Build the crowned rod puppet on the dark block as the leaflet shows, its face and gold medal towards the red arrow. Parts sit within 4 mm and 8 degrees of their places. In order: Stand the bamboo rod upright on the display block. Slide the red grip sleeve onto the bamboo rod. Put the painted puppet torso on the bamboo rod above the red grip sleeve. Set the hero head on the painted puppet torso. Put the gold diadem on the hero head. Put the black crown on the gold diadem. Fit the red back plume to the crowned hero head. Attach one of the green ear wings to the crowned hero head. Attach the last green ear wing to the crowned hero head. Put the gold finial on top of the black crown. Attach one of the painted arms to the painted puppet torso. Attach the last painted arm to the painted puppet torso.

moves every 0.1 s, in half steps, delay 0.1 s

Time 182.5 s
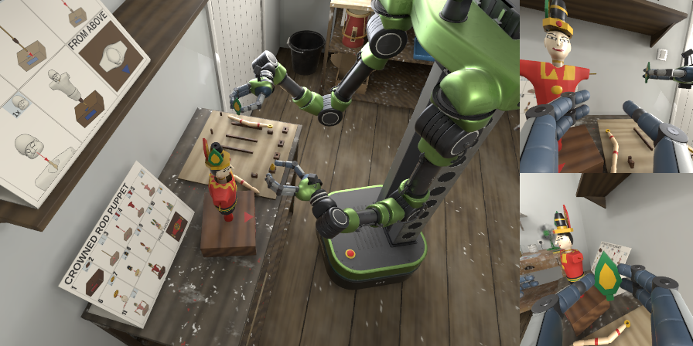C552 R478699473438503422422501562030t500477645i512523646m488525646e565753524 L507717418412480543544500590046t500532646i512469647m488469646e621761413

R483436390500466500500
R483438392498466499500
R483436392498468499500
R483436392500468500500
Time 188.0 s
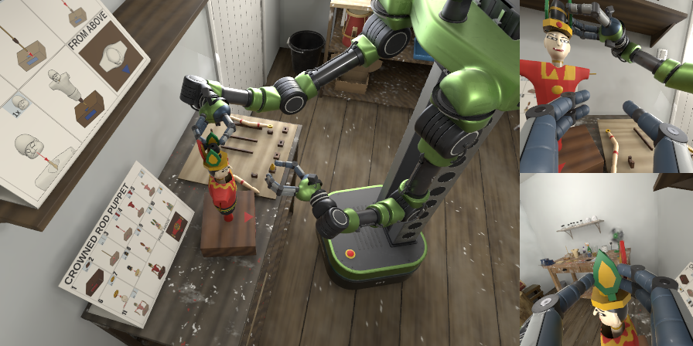C552 R466672409505500400401510495030t500476645i512523647m488523646e522705492 L507717418412480543544499590046t500532646i512469647m488469646e621761413

R504508502
R502508501
R502510501
R502498501
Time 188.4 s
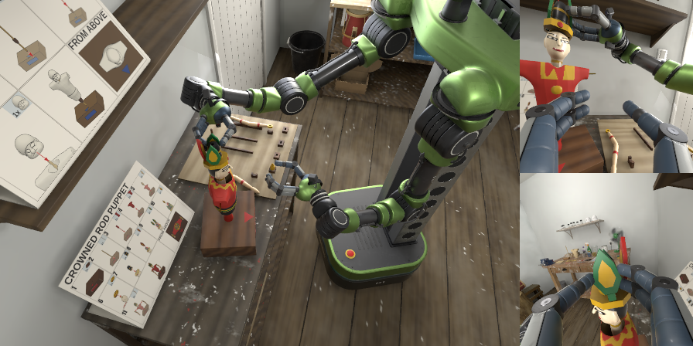C552 R466673409505499400401510495030t500476646i512523647m488523646e522706492 L507717418412480543544500590046t500532646i512469647m488469646e621761413

hold
hold
hold
hold
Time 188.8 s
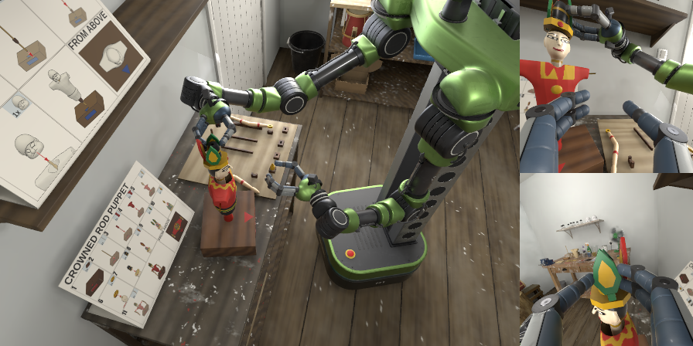C552 R466673409505500400401510495030t500476646i512523647m488523646e522705492 L507717418412480543544499590046t500532646i512469647m488469646e621761413

hold
hold
hold
hold
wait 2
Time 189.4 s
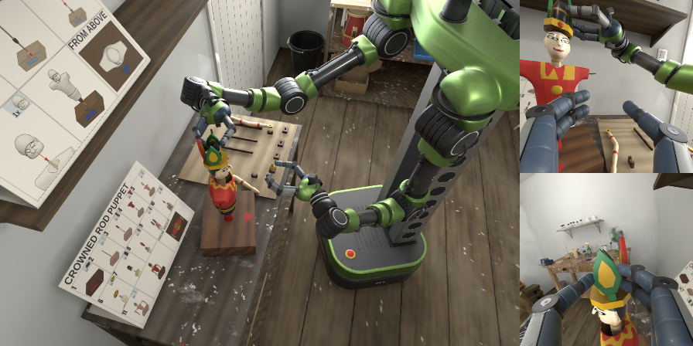C552 R466673409505500400401510495030t500476646i512523647m488523646e522705492 L507717418412480543544499590046t500532646i512469647m488469646e621761413

hold
R502496501
R501494503498498499500
R498494504491494491500
R496496505484488483500
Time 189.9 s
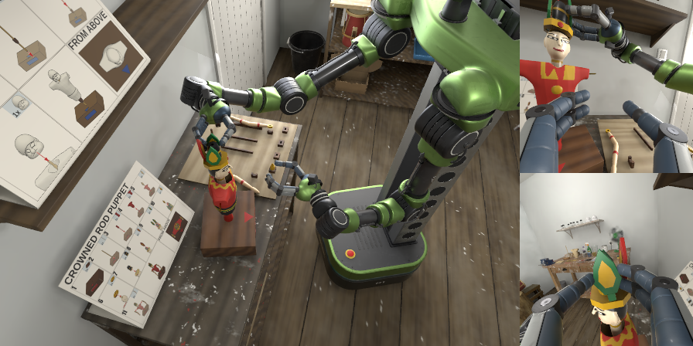C552 R466672409505499400401510495030t500476646i512523647m488523646e522705492 L507717418412480543544499590046t500532646i512469647m488469646e621761413

R496498505485490486500
R498500504491494491500
R504502502
R504504502
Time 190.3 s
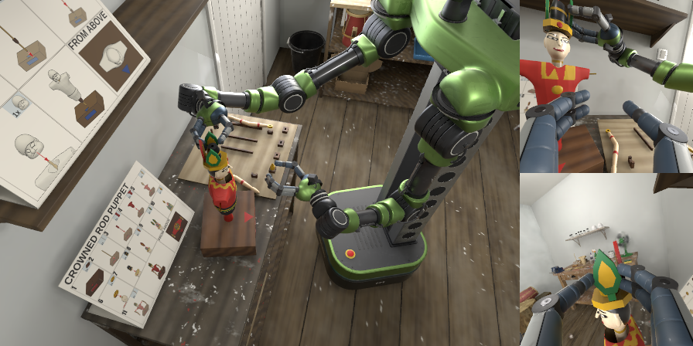C552 R465672410510491401402518488030t500476646i512523647m488523646e521703492 L507717418412480543544499590046t500532646i512469647m488469646e621761413

R504506502
R504508502
R504510500
R504512500
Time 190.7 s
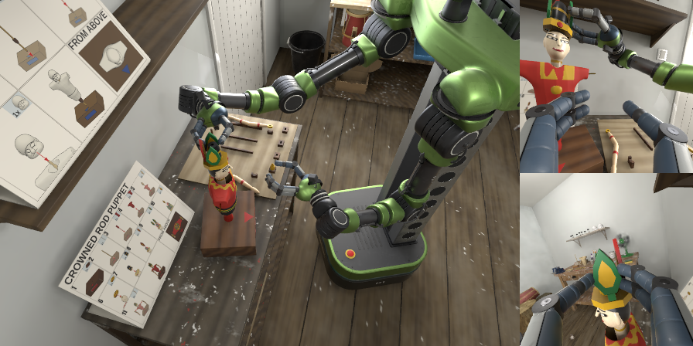C552 R466673410511490401402518488030t500476646i512523647m488523646e521703492 L507717418412480543544500590046t500532646i512469647m488469646e621761413

R502498501
hold
Ri500489496m500492498
hold
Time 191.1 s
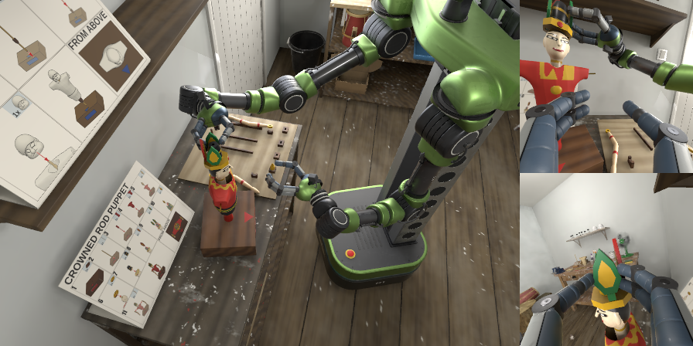C552 R466673410510490401402518488030t500476646i512523647m488523646e521703492 L507717418412480543544500590046t500532646i512469647m488469646e621761413

hold
hold
hold
hold
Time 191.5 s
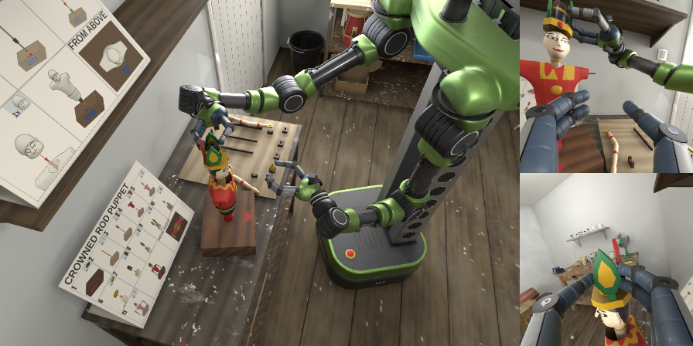C552 R466673410510491401402518488030t500476646i512522646m488523646e521703492 L507717418412480543544500590046t500532646i512469647m488469646e621761413

hold
hold
R504498502
R504496502
R504494502498500499500
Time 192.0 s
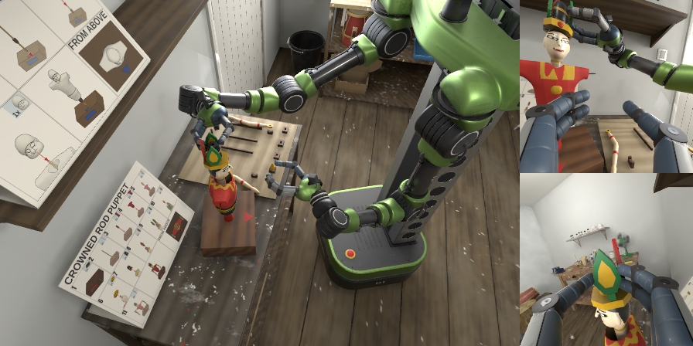C552 R466673410510491401402518488030t500476646i512522646m488523646e521703492 L507717418412480543544500590046t500532646i512469647m488469646e621761413

R504494500494498499500
R504494500491498500500
hold
R504498502497498501500
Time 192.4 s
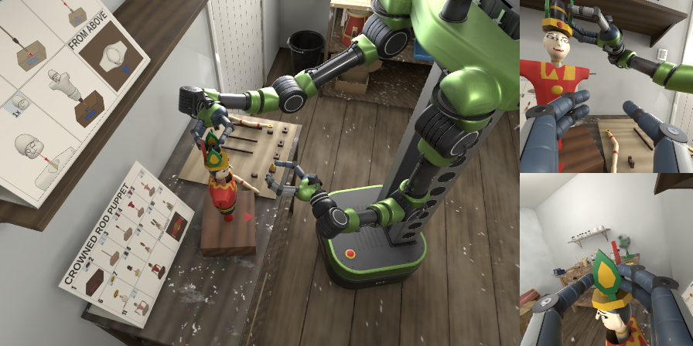C552 R466672409511488401403518487030t500476646i512522646m488523646e521703491 L507717418412480543544499590046t500532646i512469647m488469646e621761413

R504502502
R502506501
R502508501
R502510501
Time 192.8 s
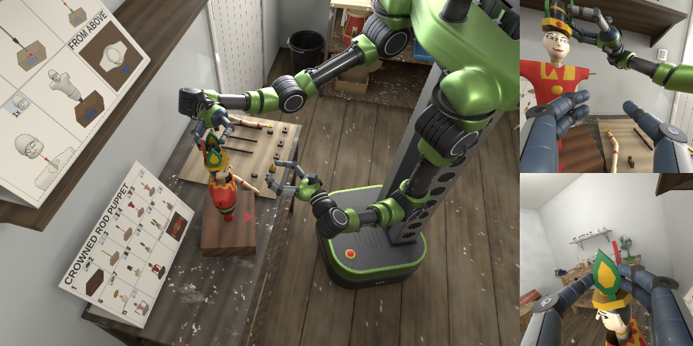C552 R466673409512487402403518486030t500476646i512522646m488523646e521703491 L507717418412480543544500590046t500532646i512469647m488469646e621761413

R502510501
R502498501
hold
hold
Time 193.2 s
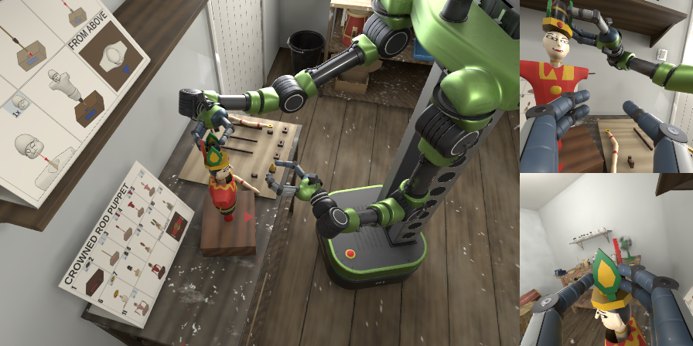C552 R466673409512486402403517486030t500476646i512523646m488523646e521702491 L508717418412480543544500590046t500532646i512469647m488469646e621761413

hold
hold
hold
hold
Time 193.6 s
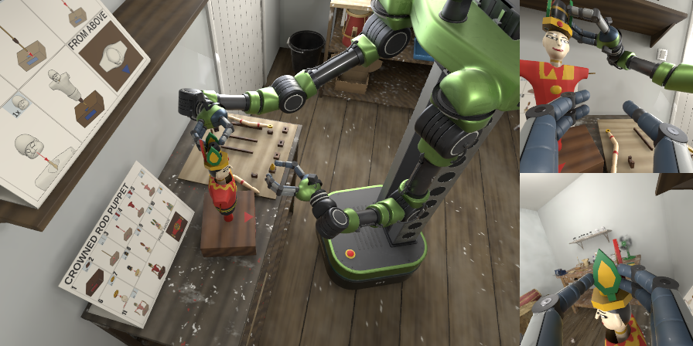C552 R466673409512487402403518486030t500476646i512523646m488523646e521702491 L507717418412480543544500590046t500532646i512469647m488469646e621761413

hold
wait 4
R503498504
R503496504
R503494504498500499500
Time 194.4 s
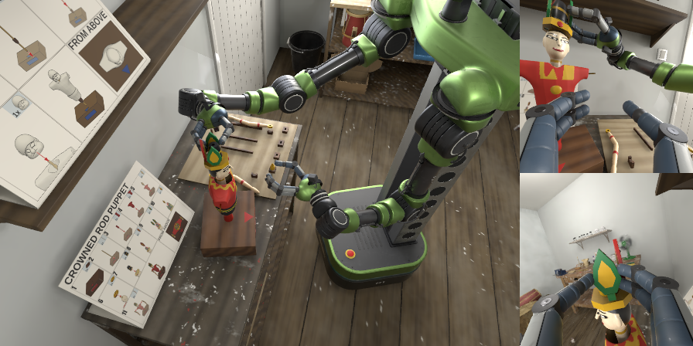C552 R466673409512487402403518486030t500476646i512522646m488523646e521702491 L507717418412480543544499590046t500532646i512469647m488469646e621761413

R504494502496498498500
R504494502496496500500
R504496502
R504500502
